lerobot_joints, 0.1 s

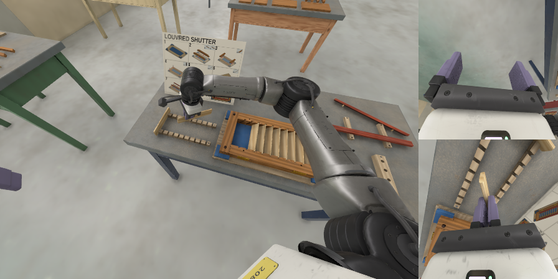R joints 82 39 -81 94 -100 82 -29, 592 -176 121, 16 13 -98, 98 -12 15, 5. L joints 117 56 -103 101 107 -97 45, 501 323 290, 0 0 -100, 0 -100 0, 94. Torso joints 307. Base. Head -33 60. Camera 216 -36 587, 42 -27 -87, -55 -84 0
{"right_j1.pos": 81.5, "right_j2.pos": 38.7, "right_j3.pos": -81.2, "right_j4.pos": 93.6, "right_j5.pos": -99.5, "right_j6.pos": 82.3, "right_j7.pos": -29.4, "right_grip.pos": 5, "left_j1.pos": 117.4, "left_j2.pos": 56.2, "left_j3.pos": -102.8, "left_j4.pos": 101.4, "left_j5.pos": 106.9, "left_j6.pos": -97.0, "left_j7.pos": 44.7, "left_grip.pos": 100, "t1.pos": 306.5, "forward.pos": 0.0, "left.pos": 0.0, "turn_left.pos": 0.0, "pan.pos": -33.0, "tilt.pos": 59.9}

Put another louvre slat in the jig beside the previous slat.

{"right_j1.pos": 79.3, "right_j2.pos": 46.2, "right_j3.pos": -78.6, "right_j4.pos": 101.5, "right_j5.pos": -100.3, "right_j6.pos": 79.5, "right_j7.pos": -12.7, "right_grip.pos": 0, "left_j1.pos": 117.4, "left_j2.pos": 56.1, "left_j3.pos": -102.8, "left_j4.pos": 101.4, "left_j5.pos": 106.9, "left_j6.pos": -97.1, "left_j7.pos": 44.8, "left_grip.pos": 100, "t1.pos": 306.6, "forward.pos": 0.0, "left.pos": 0.1, "turn_left.pos": 0.0, "pan.pos": -33.0, "tilt.pos": 59.9}
